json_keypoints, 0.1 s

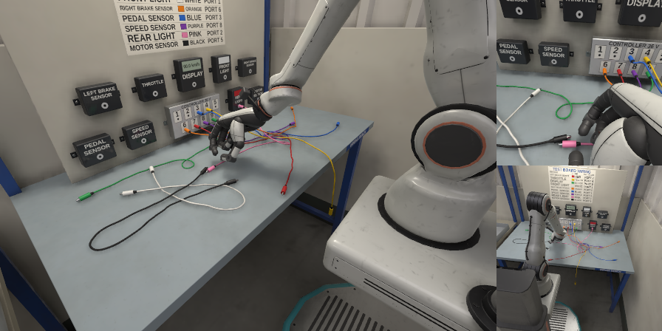R 600 62 46, 9 51 -86, 98 -21 -2, 15, tips 25 41 154, 25 92 157, 9 62 105, -14 57 94, -30 55 84. Base. Camera 85 503 422, 57 -64 -52, -76 -65 -2
{"arm": {"points": [588.9, 1.7, 148.9, 583.1, 66.1, 46.3, 617.0, 58.8, 45.6], "thumb": [24.5, 41.0, 154.5], "index": [24.9, 91.8, 156.8], "middle": [9.1, 62.2, 105.3], "ring": [-13.8, 57.4, 93.8], "little": [-30.4, 55.0, 84.1]}, "base": [0.0, 0.0, 0.000]}

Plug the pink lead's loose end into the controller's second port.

{"arm": {"points": [600.0, 7.4, 134.4, 595.6, 71.7, 31.7, 629.6, 64.0, 31.3], "thumb": [24.6, 40.8, 154.5], "index": [24.8, 91.8, 156.8], "middle": [9.1, 62.4, 104.9], "ring": [-14.1, 57.0, 93.0], "little": [-29.7, 54.7, 83.7]}, "base": [0.0, -0.1, 0.000]}
